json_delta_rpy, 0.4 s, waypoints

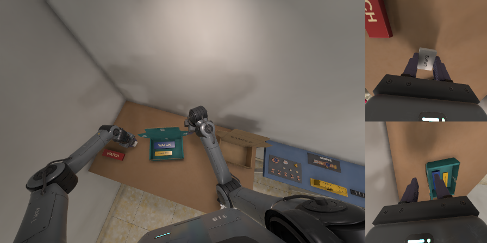R 432 -112 236, 1 14 -99, -98 18 1, 42. L 483 299 60, 1 0 -100, 78 -63 1, 39. Base. Camera 214 -13 969, 35 -9 -93, -24 -97 0

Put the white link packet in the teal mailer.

{"right": {"position": {"x": -0.3, "y": -0.3, "z": -0.1}, "rotation": {"roll": -0.1, "pitch": 0.0, "yaw": 0.0}}, "left": {"position": {"x": -7.8, "y": -11.2, "z": 51.0}, "rotation": {"roll": -0.2, "pitch": 0.3, "yaw": 12.2}, "grip": 0.38}}
